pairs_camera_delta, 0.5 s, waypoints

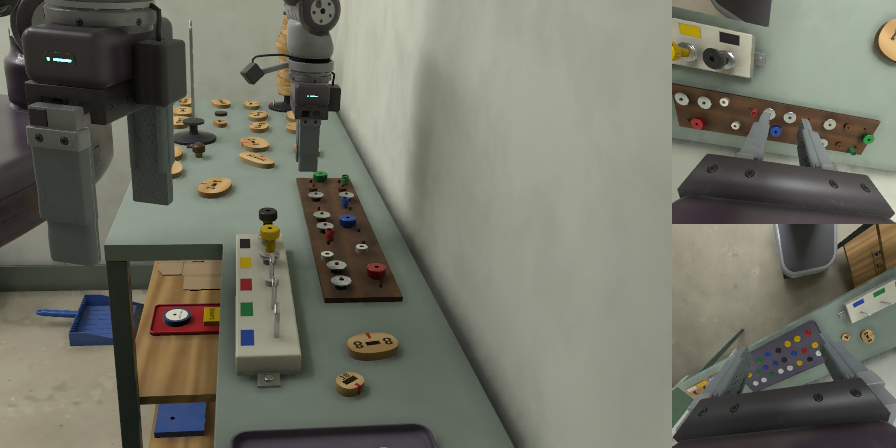R -145 -8 456, -5 92 39, 20 -37 91, 94. L -46 -101 1060, -6 92 38, -13 -38 92, 40. Base. Camera 442, 5 -92 -39

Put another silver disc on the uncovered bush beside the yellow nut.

R: position x=+0 y=+0 z=+1 rotation rx=+0.0 ry=+0.0 rz=+0.1 | L: position x=+13 y=+14 z=+124 rotation rx=+0.7 ry=+0.0 rz=-0.1 | base forward=+0 left=+0 turn_left=+0.0
